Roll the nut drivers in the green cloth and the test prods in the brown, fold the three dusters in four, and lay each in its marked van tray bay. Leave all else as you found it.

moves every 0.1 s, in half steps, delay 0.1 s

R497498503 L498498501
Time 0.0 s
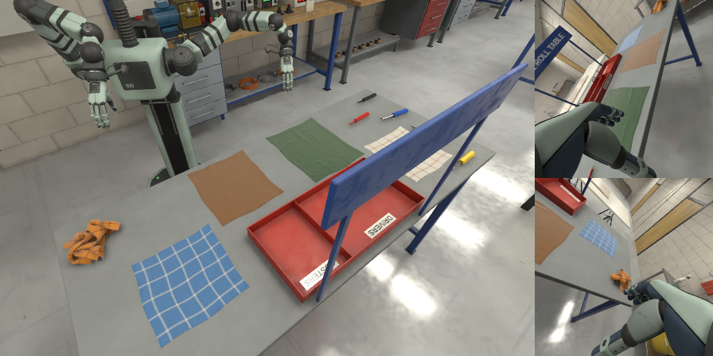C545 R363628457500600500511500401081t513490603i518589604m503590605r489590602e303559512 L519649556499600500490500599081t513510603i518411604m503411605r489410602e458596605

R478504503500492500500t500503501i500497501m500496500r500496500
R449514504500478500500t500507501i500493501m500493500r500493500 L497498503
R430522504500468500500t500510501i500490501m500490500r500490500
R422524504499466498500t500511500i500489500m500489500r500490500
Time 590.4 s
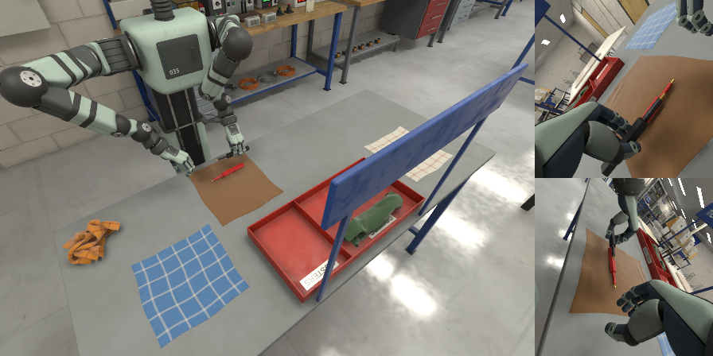C545 R420670432500600500600500497029t513519604i518560606m503560605r490560602e353571404 L465674458500600500447500585014t513477604i518451606m504450605r489450602e476572465

R455498485500476500500 L453504479500502500500
R480498496 L479502492500502500500
hold
hold
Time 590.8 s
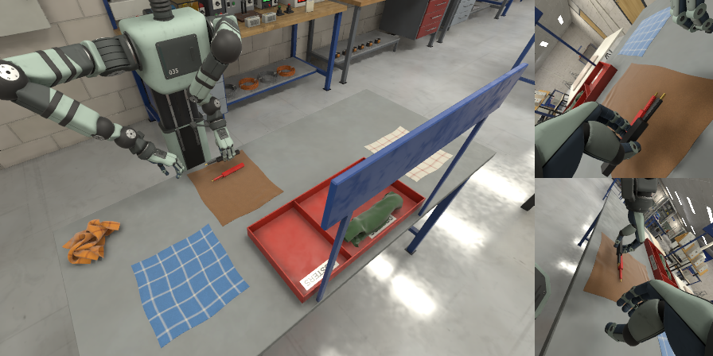C545 R414670429501600500600499508029t513519604i518560606m503560605r490560602e346570407 L458675455500600500447500585014t513477604i518451606m504450605r489450602e471573464

hold
hold
L497498503t501479493i499512495r501505498
R499498504
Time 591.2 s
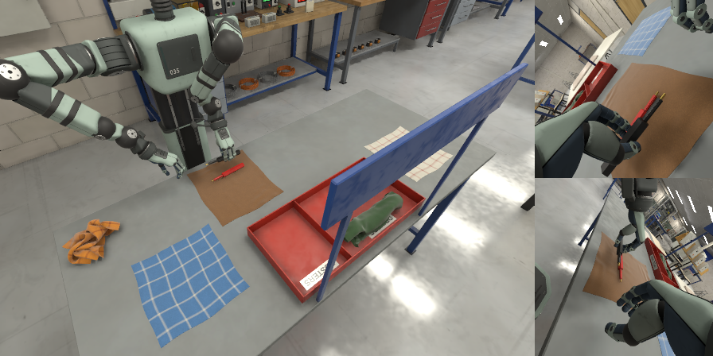C545 R414670429500600500600500508029t513519604i518560606m503560605r490560602e346569407 L459675455500600500448500585014t513477604i518451606m504450605r489450602e471573464

hold
hold
hold
hold
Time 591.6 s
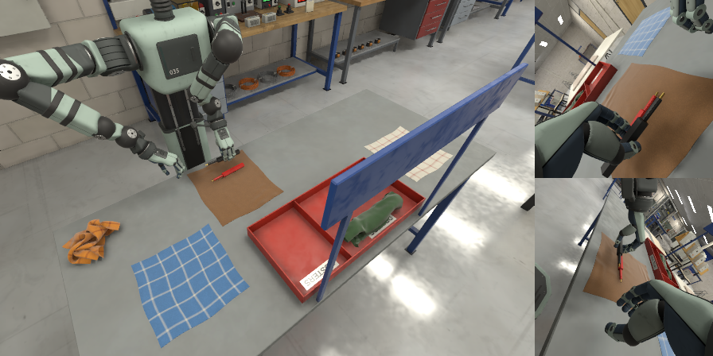C545 R415670430500600500600500508029t513519604i518560606m503560605r490560602e346569407 L459675455500600500448500585014t513477604i517451606m504450605r489450602e471573464

L498510492e523522501
L497520484e534536502
L501524489e523534501
L502522499
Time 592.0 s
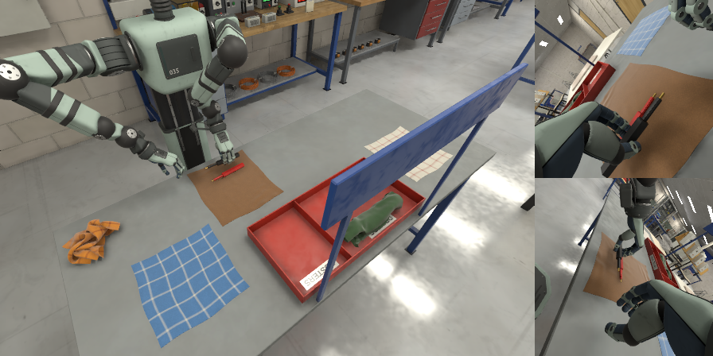C545 R414670430500600500600500508029t513519604i518560606m503560605r490560602e346569407 L458678453500600500448500585014t513477604i517451606m504450605r489450602e475577464

L499520504
L499518503
hold
L501502504
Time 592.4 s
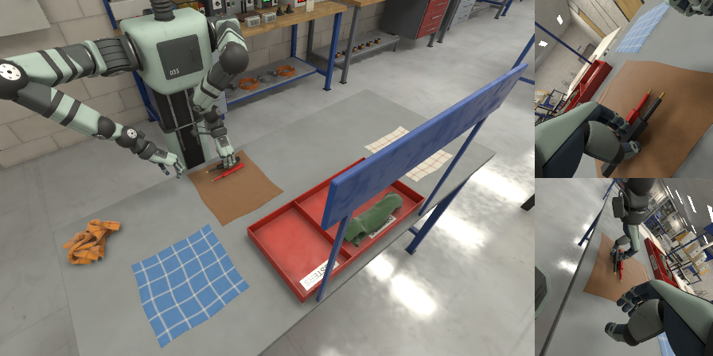C545 R414670430500600500600500508029t513519604i518560606m503560605r490560602e346570407 L458682453500600500448500585014t513477604i517451606m504450605r489450602e475581464

hold
hold
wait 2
L499502503
L499504503e513514502
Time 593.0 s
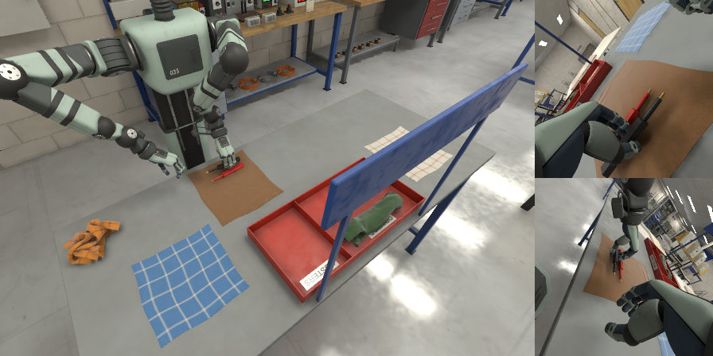C545 R414670430500600500600500508029t513519604i518560606m503560605r490560602e346570407 L459682453500600500448500585014t513477604i517451606m504450605r489450602e475582464

L499506503e518520505
L501508502e516518503
L501498504e502498499
Lt499479493r501503499
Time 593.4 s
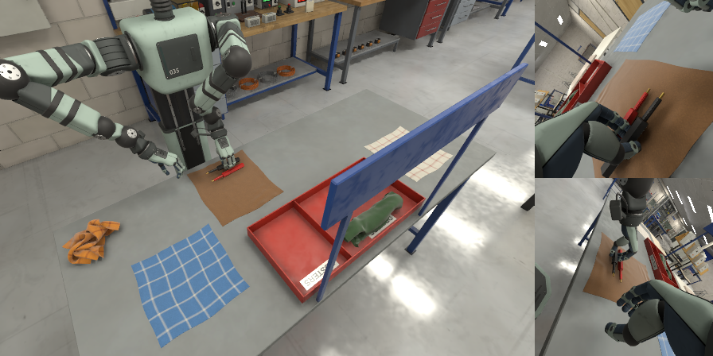C545 R415670430500600500600500508029t513519604i518560606m503560605r490560602e346570407 L458683453500600500448500585014t514477604i517451605m504450605r489451602e477584464

hold
hold
hold
hold
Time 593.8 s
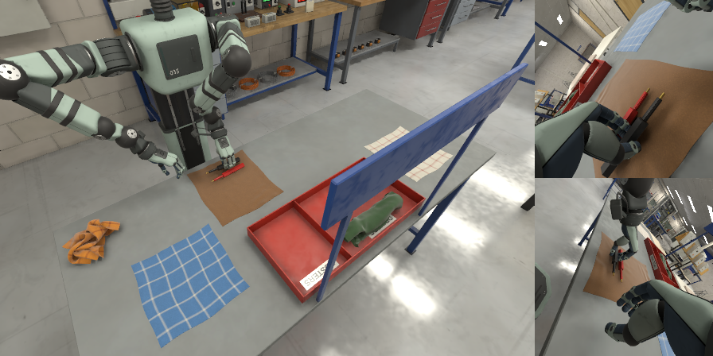C545 R414670430500600500600500508029t513519604i518560606m503560605r490560602e346570407 L458683453500600500448500585014t513477604i517451605m504450605r490450602e477584464

Lt499483495i500510497m500503499r500503499
Lt499493499i500504499m500501500r500501500
Lt500501500i499500500m500499500r500499500
Li500499500
Lr500499500
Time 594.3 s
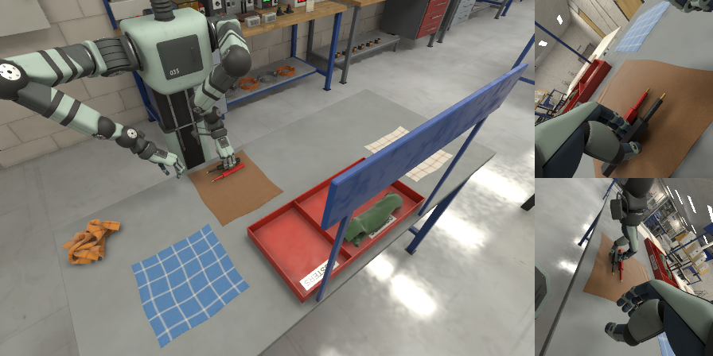C545 R414670430500600500600500508029t513519604i518560606m503560605r490560602e346570407 L458683453500600500448500585017t513479605i517450606m504449605r490449602e477584464

Lt500500499i500499500m500499500r500499500
Lt500502500i500497500m500497500r500497500
Lt500505500i500493500m500492500r500493500
Lt500504500m500492500
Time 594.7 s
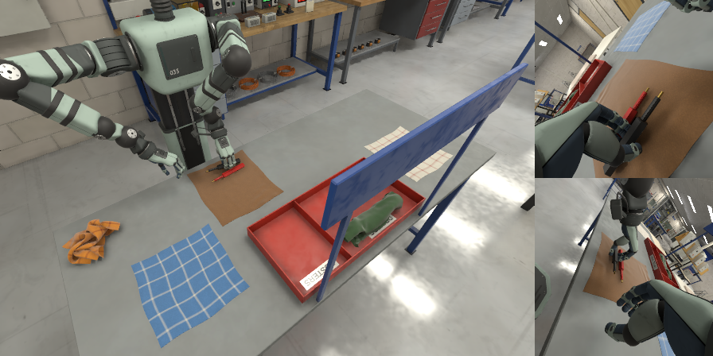C545 R414670430500600500600500508029t513519604i518560606m503560605r490560602e346570407 L458683453500600500448500585020t513480604i517447606m504447605r490447602e477584464

Lt500501500i500495499m500495500r500495500
Lt500498500m500499500
Lt500497500
L501498502i501500500
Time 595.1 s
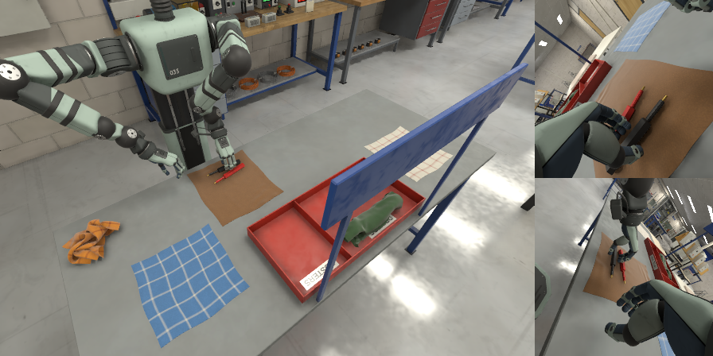C545 R414670430500600500600500508029t513519604i518560606m503560605r490560602e346570407 L458683453500600500448500585028t513482605i517442605m504441605r490441602e477584464

hold
L501498504
hold
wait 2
L501486502
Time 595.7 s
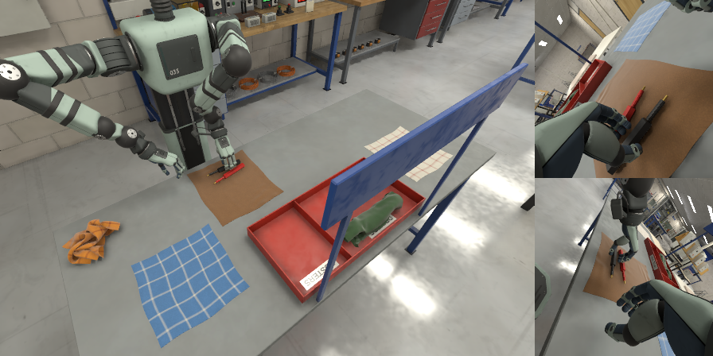C545 R414670430500600500600500508029t513519604i518560606m503560605r490560602e346570407 L459683453500600500448500585026t513480605i518442605m504441605r490441602e477584464

L499472503
L499466503
L499468504
L499480504
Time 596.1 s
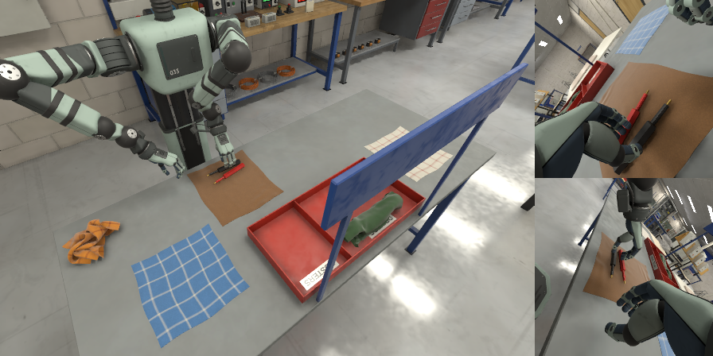C545 R414670430500600500600500508029t513519604i518560606m503560605r490560602e346570407 L459677453500600500448500585026t513480605i518442605m504441605r490441602e477578465

L501492504
hold
hold
R505500509500492500500t500499500i500501500m500501500r500501500 L503496510498514501500t499502500i500498500m500498500r500498500
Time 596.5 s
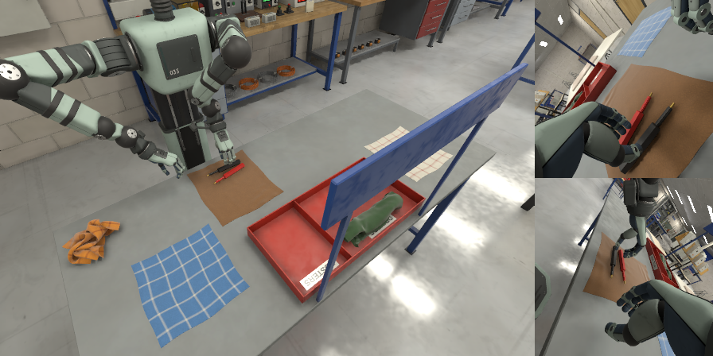C545 R415670430500600500600500508029t513519604i518560606m503560605r490560602e346570407 L459675453500600500448500585026t513480605i518442605m504441605r490441602e477577465

R511502515500486500500 L509492516498526501500
R514504518500482500500 L515490520498530501500
R514506517500482500500 L515492520500532500500t500501500
R512504517500482500500 L511492520500532500500
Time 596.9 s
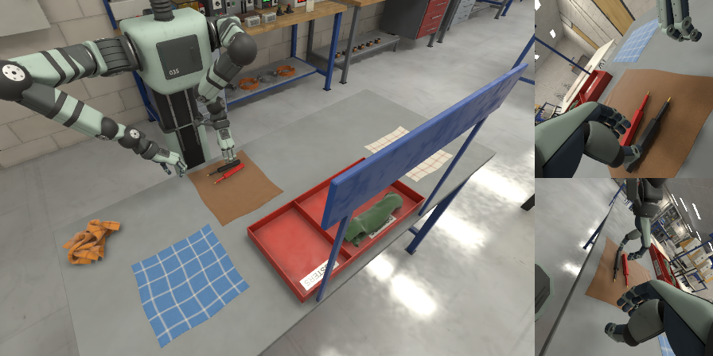C545 R417670432500600500598500518030t513518604i518561606m503561605r490561602e351570405 L461674456500600500464500593029t512482605i518440605m504440605r490439602e487574468

R510504518500482500500 L511492520500532500500
R510504518500484500500 L511492520500530500500
R512504517500484500500 L511492522500532500500
R514504517500486500500 L509496520500534500500e590496572
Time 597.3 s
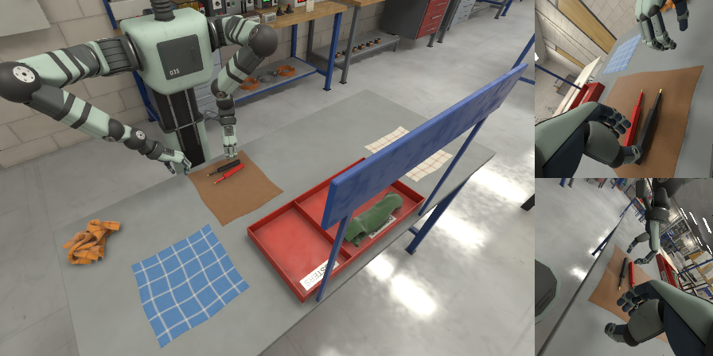C545 R419672435500600500596500529030t513518604i518561606m503561605r490561602e356570404 L463673459500600500484500599030t513482605i518440605m504440605r490439602e500572475

R512504517500488500500 L506498519498536501500e572500565
R511504515500490500500 L506500517498536501500e560508561
R511504515500492500500 L505502515500536500500e552512557
R511504515500490500500 L504504518500538500500
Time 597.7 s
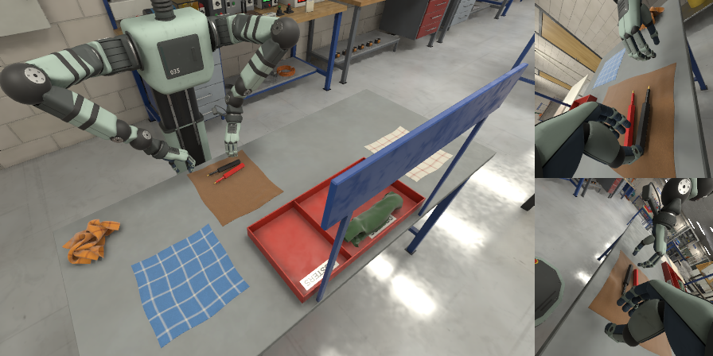C545 R422673438500600500592500538030t513518604i518561606m503561605r490561602e361570403 L465673463500600500510500600030t513482605i518440605m504440605r490439602e516572489

R511504515500490500500 L504504518500538500500
R513504515500490500500 L506504517498538501500
R511504513500490500500 L506504517498538501500
R511504513500490500500 L504506520500536500500
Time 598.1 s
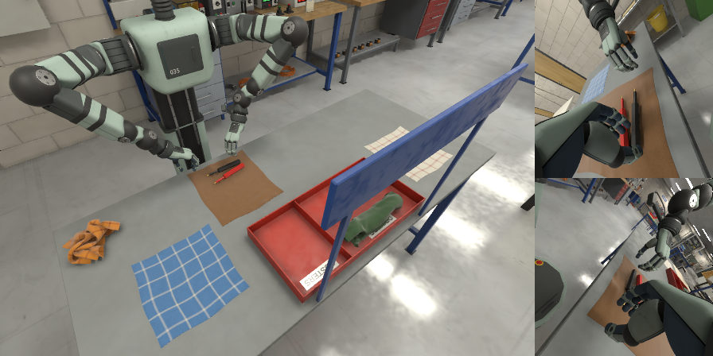C545 R424674441500600500589500545030t513518604i518561606m503561605r490561602e367571402 L465674466500600500537500593030t513482605i518440605m504440605r490439602e523574498

R511504513498490501500 L504504518499536498500
R511504515497492499500 L504504518499536498500
R511504515499492498500 L504504520502536499500
R511502515500490500500 L504506520502536499500
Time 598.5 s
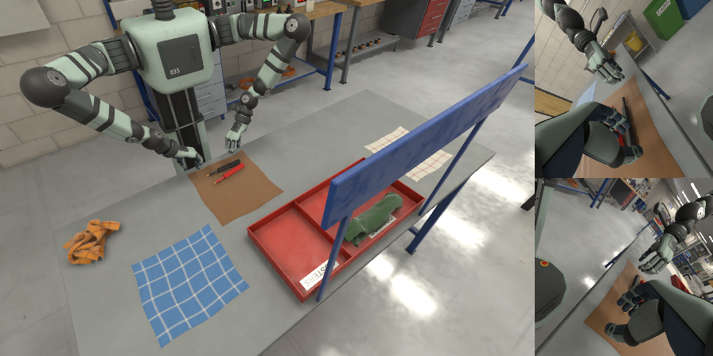C545 R427675444500600499586500551030t513518604i518561606m503561605r490561602e373572401 L466675470501600499561500579030t513482605i518440605m504440605r490439602e525572502

R511502513500490500500 L503504516500534500500
R507502508500494500500 L502502512500522500500
hold
hold
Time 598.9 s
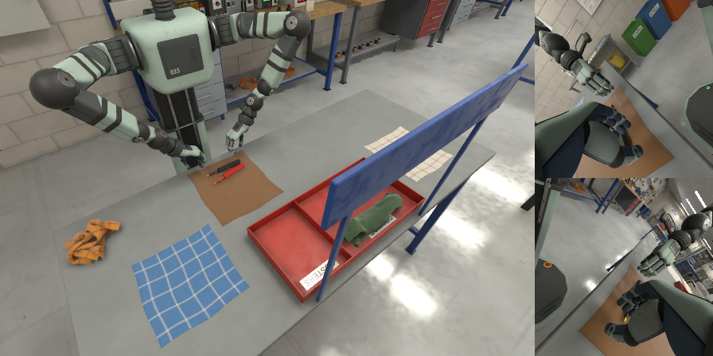C545 R429676446500600500582500557030t513518604i518561606m503561605r490561602e377573401 L467676473501600500578500563030t513482605i518440605m504440605r490439602e524570502

hold
hold
hold
L498500501
R500500500 L497500499
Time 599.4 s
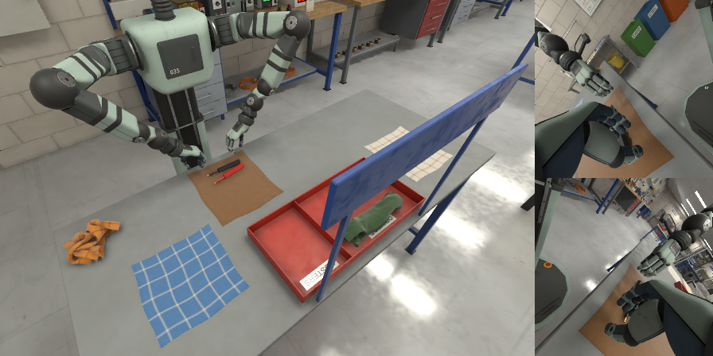C545 R429676446500600500582500557030t513518604i518561606m503561605r490561602e377573401 L467676473501600500577499563030t513482605i518440605m504440605r490439602e524570501

hold
hold
hold
R499510503 L499510504
R500520500 L499520504
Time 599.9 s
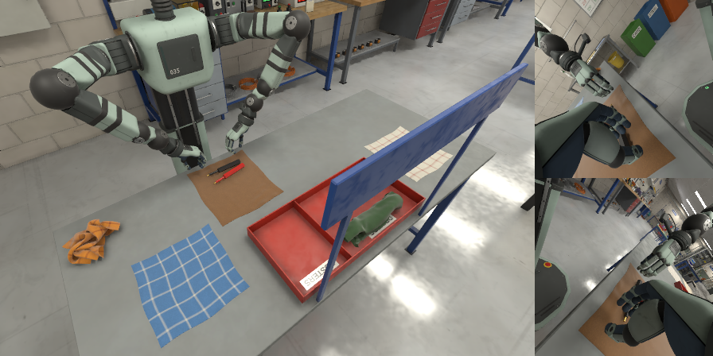C545 R429676446500600500582500557030t513518604i518561606m503561605r490561602e377573401 L467676473501600500577499563030t513482605i518440605m504440605r490439602e524570501

R502524499 L499524504
R504522499 L499522503500498500500
R502518499 L499518503
R498514501 L498514501
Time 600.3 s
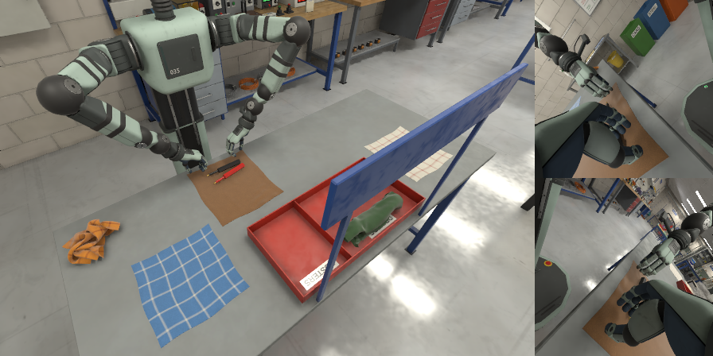C545 R430681445500600500582500557030t513518604i518561606m503561605r490561602e379577401 L467681473501600500577499564030t513482605i518440605m504440605r490439602e524575500

R499512503 L499514503
R499512503 L499512503
L499508503
R498502501
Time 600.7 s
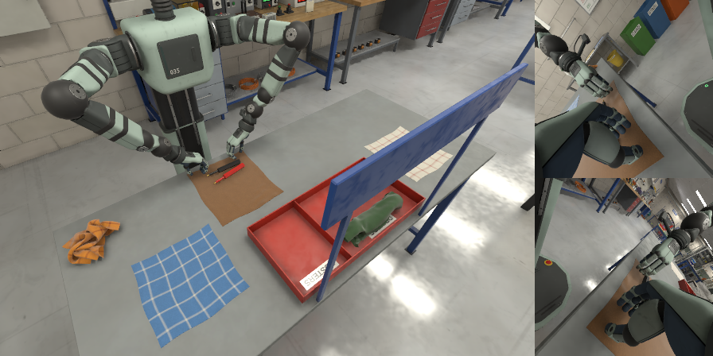C545 R430684445500600500582500557030t513518604i518561606m503561605r490561602e380580401 L467684473501600500577499564030t513482605i518440605m504440605r490439602e524578499

hold
hold
hold
R499502503 L501502502
R499504503 L501504502
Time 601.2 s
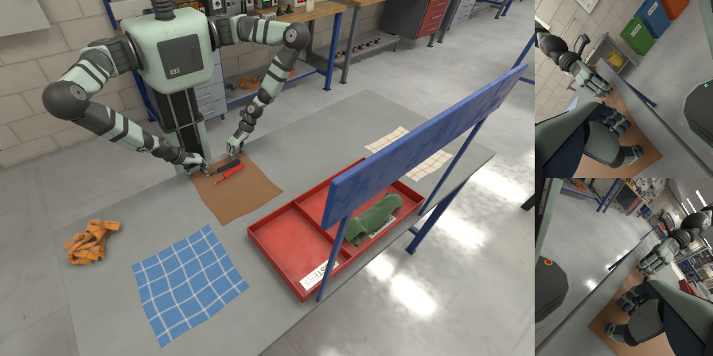C545 R430684445500600500582500557030t513518604i518561606m503561605r490561602e380580401 L467685473501600500577499564030t513482605i518440605m504440605r490439602e524579499

R501504502 L499506503
R501506502 L498506501
R499506503 L498504501
R498506501 L499506503
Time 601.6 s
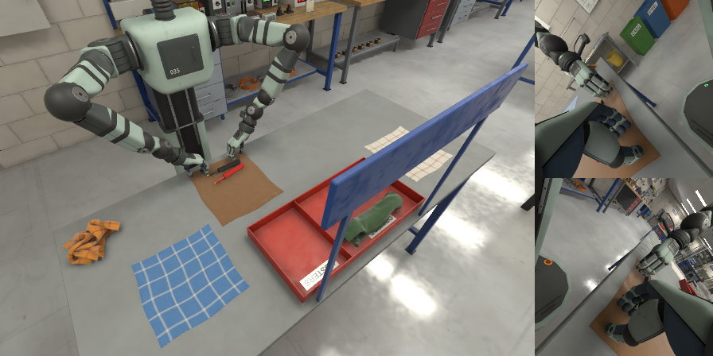C545 R430685446500600500582500557030t513518604i518560605m503561605r490561602e381581401 L467686473501600500577499564030t513482605i518440605m504440605r490439602e524580499

Li499499500
Lt500499500
Rt500501500i500502500
Li500498501
Lt501499500
Rm500500501
Ri500502501
Lt501498500
Ri500502501 Li501497500
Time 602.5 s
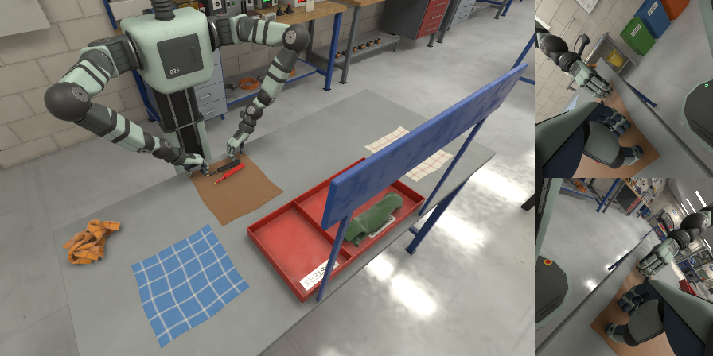C545 R430685446500600500582500557029t513518604i518560605m503560605r490561602e381581401 L467686473500600500577500564030t512483604i517440605m504440605r490439602e524580499

R496506499
Rt500503500i500498500m500497500r500497500 Lt500497500i500502500m500502500r500503500
Rt500505500i500495500m500495500r500495500 L501504502t500495500i500504500m500504500r500505500
Rm500495500r500495500 Lm500504500r500505500
Rt500504500i500495500m500495500r500495500 Lt500495500i500505500m500504500r500505500
R496504499t500504500i500494500m500495500r500495500 Lt500496500i500505500m500504500r500506500
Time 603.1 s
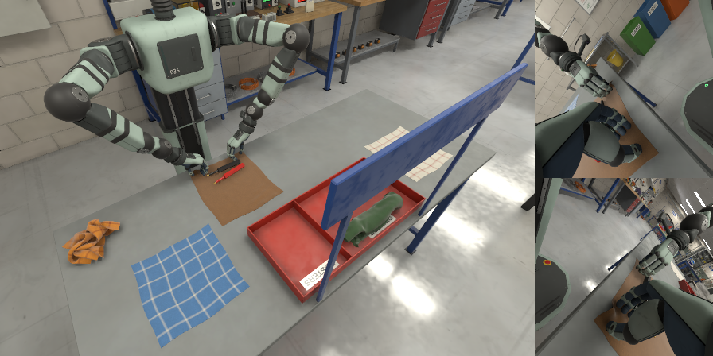C545 R430685446501600500582499557022t513522604i518557606m503556605r490556602e380581401 L467686473500600500577500564024t513479604i518442605m504443605r490444602e524580499

Rt500504500i500494500m500494500r500495500 L499506503t500496500i500505500m500504500r500506500
R496506499t500504500i500493499m500494499r500495500 Lt500496500i500506500m500504500r500506500
Rt500504500i500498499m500494500r500495500 Lt500496500i500507499m500505500r500506500
Rt500504500i500498499m500495500r500495500 Lt500496500i500502499r500506500
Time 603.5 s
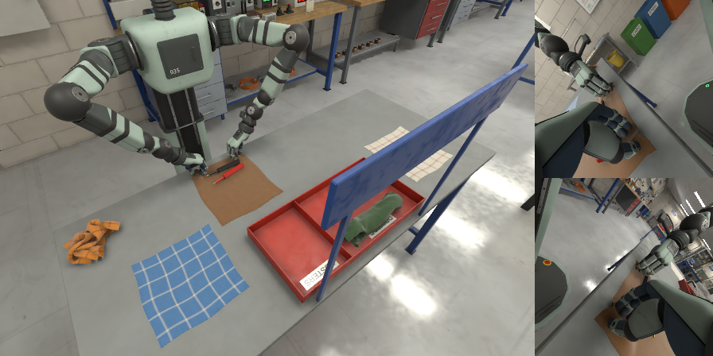C545 R430685446501600500582499557013t513526604i518555606m503550605r490550602e381581401 L467686473500600500577500564016t513474605i518444606m504448605r490451602e524580499

Rt500504500m500495500r500495500 Lt500495500m500505500r500506500
Rt500504500m500494500r500495500 Lt500495500m500505500r500506500
Rt500504500m500494500r500494500 Lt500495500i500501500m500505500r500506500
Rt500505500m500494500r500494500 Lt500495500i500501500m500505500r500505499
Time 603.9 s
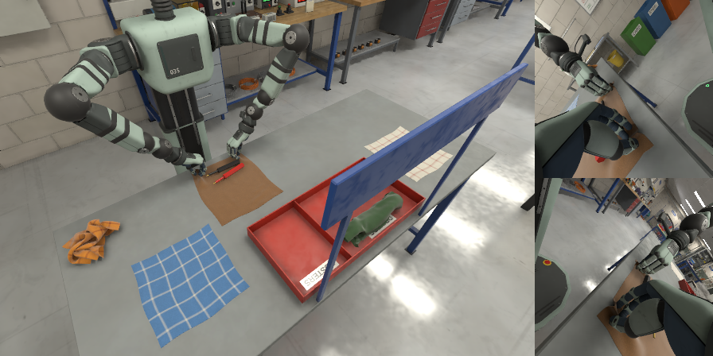C545 R430685446501600500582499557007t513530604i518555606m503545606r490545602e381581401 L467686473500600500577500564009t512470605i518444605m504453605r490457603e524580499

Rt500505500m500499499r500494500 L501506504t500494500m500506500
Rt500505500 Lt500494500m500501500
Rt500506500 Lt500493499m500500499
R495508497501500502500t500506500 L504506505t501492498i500503499m500504498r500495500
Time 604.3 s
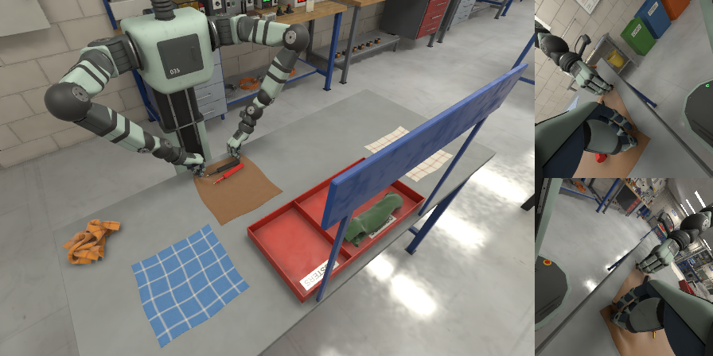C545 R430685446501600500582499557001t513534605i518553605m503544606r489539603e381581401 L467685473500600500577500564005t512468606i518444606m503455607r490462602e524580499

Rt500506498i500497499m501497499r500504499 Lt502483493i499509498m500508497
R497506499t502517493i499490497m501492497r500503500 Lt504475487i499514495m501512495
Rt503526488i499485495m501489496r500502500 Lt504472484i499514495m501513494
Rt503529485i499485494m501488494 L501506504
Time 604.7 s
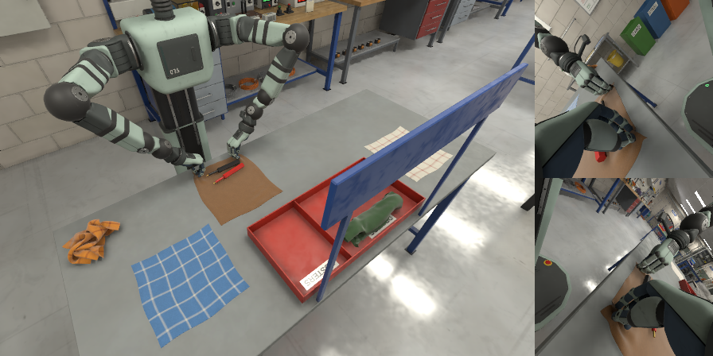C545 R430685446500600500582499557000t513538605i518551605m503545606r489540602e381581401 L467685473500600500577500564000t513462604i517449604m503453606r490457602e524580499

Lt503475486
Rm501489495
hold
Ri500485494
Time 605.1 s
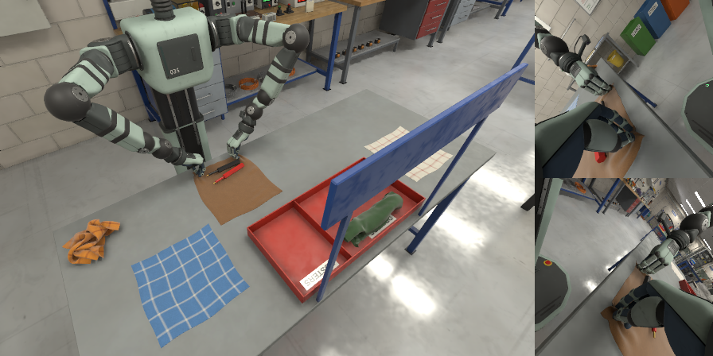C545 R430685446500600501582499557000t512539604i516550605m501544606r489540602e381581401 L467686473500600500577500564000t512461604i517450604m502454606r490457602e524580499

hold
L503508503
hold
hold
R495508497 L504506505
hold
R495506497
hold
hold
L503508503
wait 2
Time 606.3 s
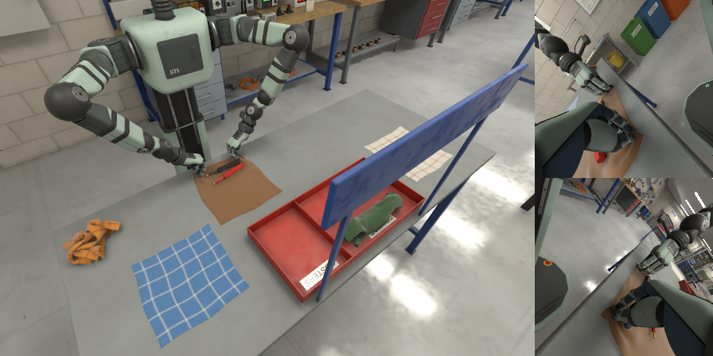C545 R430685446501600501582499557000t512539604i516550605m501544606r489540602e381581401 L467686473500600499577500564000t512461604i517450604m502454606r490457602e524580499

R499500498 L503498501502502499500
R503492497 L502490499504506499500
R506486498 L499484496502508499500
R504482501499500503500 L498480494502506499500m502510495
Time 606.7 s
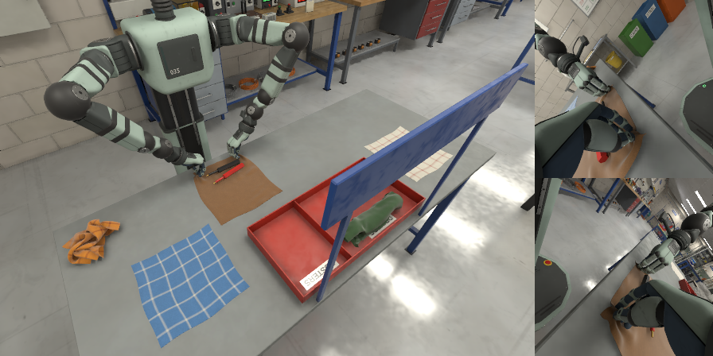C545 R431684445500600500582500557000t512540604i517550605m501543606r489540602e381580401 L467684472500600501579499562000t513461604i517450604m502457605r490457602e524578498

R506482498501500504500 L500482494504504501500
R508484493506500504500 L505484490506502504500r500501500
R509486489508500504500 L508486487508500506500
R511486488508500504500 L508486485508500506500
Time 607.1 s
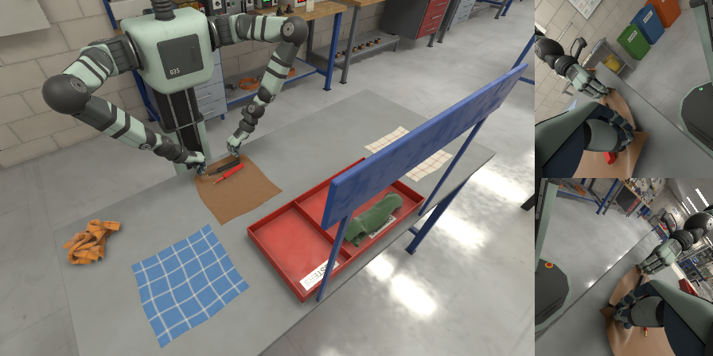C545 R432681444497600503582501557000t512540604i517550605m501542606r489540602e382576401 L468681470499600504580499560000t512459603i517449604m504461603r490457602e522574497

R509486489508502506500 L506486487508500506500
R509486489508502506500 L508486487508500506500
R509490489508500506500 L510490484508500506500
R510494486508500506500 L510494484508500506500
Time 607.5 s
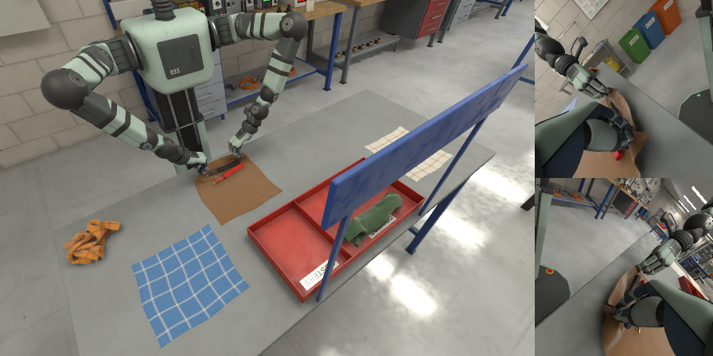C545 R435678441493599510583501556000t512540604i517550605m501542606r489540602e383573402 L470678467494599511580498560000t512459603i517449604m504461603r490458602e521570496

R512496484509500508500 L512498484508500506500
R512496484511500507500 L512498484509500508500
R510496484511500507500 L512496484511500507500
R510498486511500507500 L512496484511500507500
